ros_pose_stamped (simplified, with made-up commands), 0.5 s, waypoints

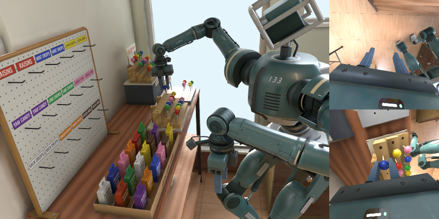R 321 -537 151, -5 5 -100, -82 57 7, 24. L 436 217 124, 0 0 -100, -72 -69 0, 53. Base. Camera 775 756 686, -29 -85 -44, -93 36 -9
right_pose: {position: {x: 0.3209, y: -0.5373, z: 0.1510}, orientation: {x: 0.464, y: -0.885, z: -0.034, w: 0.011}}
right_gripper: {position: 0.0242}
left_pose: {position: {x: 0.4355, y: 0.2168, z: 0.1240}, orientation: {x: -0.919, y: 0.393, z: 0.002, w: 0.000}}
left_gripper: {position: 0.0528}
base: {forward: 0.0000, left: 0.0000, turn_left: 0.000}

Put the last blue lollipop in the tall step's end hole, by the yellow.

right_pose: {position: {x: 0.3210, y: -0.5370, z: 0.1396}, orientation: {x: 0.464, y: -0.885, z: -0.031, w: 0.014}}
right_gripper: {position: 0.0205}
left_pose: {position: {x: 0.4356, y: 0.2168, z: 0.1241}, orientation: {x: -0.919, y: 0.393, z: 0.002, w: 0.000}}
base: {forward: 0.0000, left: -0.0001, turn_left: 0.000}
